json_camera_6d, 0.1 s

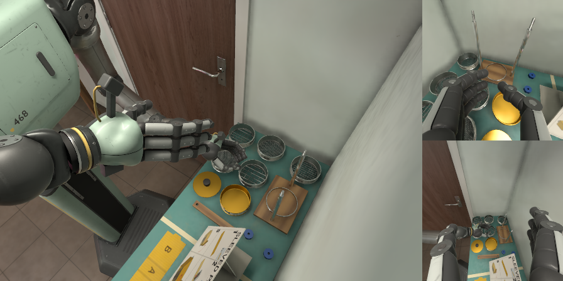R -69 -35 449, 64 -29 71, 75 42 -51, 126, tips 0 -75 145, 23 74 147, 0 74 147, -23 74 147. L 93 74 891, 85 47 23, -31 81 -49, 17, tips 0 18 145, 23 -17 146, 0 -17 146, -23 -17 146. Base. Camera 988, -6 -58 -81
{"right": {"position": [-0.069, -0.035, 0.449], "rotation": [0.148, -0.861, -0.487, 0.752, 0.418, -0.510], "gripper": 0.126, "thumb": [0.000, -0.075, 0.145], "index": [0.023, 0.074, 0.147], "middle": [0.000, 0.074, 0.147], "ring": [-0.023, 0.074, 0.147]}, "left": {"position": [0.093, 0.074, 0.891], "rotation": [0.420, -0.348, -0.838, -0.315, 0.810, -0.495], "gripper": 0.017, "thumb": [0.000, 0.018, 0.145], "index": [0.023, -0.017, 0.146], "middle": [0.000, -0.017, 0.146], "ring": [-0.023, -0.017, 0.146]}, "base": [0.000, 0.000, 0.000]}

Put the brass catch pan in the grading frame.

{"right": {"position": [-0.069, -0.035, 0.449], "rotation": [0.147, -0.861, -0.487, 0.752, 0.417, -0.510], "gripper": 0.126, "thumb": [0.000, -0.075, 0.145], "index": [0.023, 0.074, 0.147], "middle": [0.000, 0.074, 0.147], "ring": [-0.023, 0.074, 0.147]}, "left": {"position": [0.081, 0.067, 0.918], "rotation": [0.494, -0.372, -0.786, -0.218, 0.822, -0.526], "gripper": 0.017, "thumb": [0.000, 0.018, 0.145], "index": [0.023, -0.017, 0.146], "middle": [0.000, -0.017, 0.146], "ring": [-0.023, -0.017, 0.147]}, "base": [0.000, 0.000, 0.000]}
